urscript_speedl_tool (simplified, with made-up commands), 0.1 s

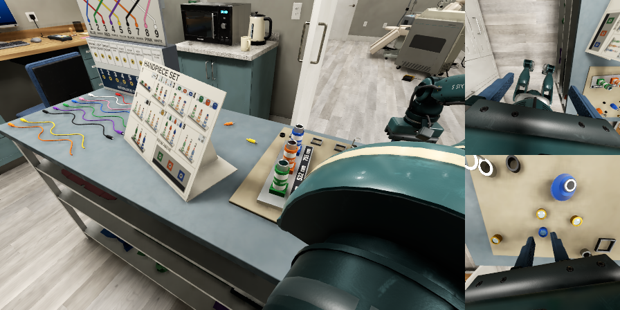R 493 405 505, 1 100 1, -97 0 24, 32. L -241 53 129, 0 100 0, 68 0 73, 110. Base. Head -47 38. Camera 455, 0 62 79, 100 0 0

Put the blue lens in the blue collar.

right: speedl(in_tool([0.013, 0.006, 0.049, 0.00, 0.00, 0.00]), a=5)
right: rq_move(181)
left: speedl(in_tool([0.000, 0.000, 0.000, 0.00, 0.00, 0.00]), a=5)
left: rq_move(0)
set_base([0.000, 0.000, 0.00])
set_head([0.00, 0.00])
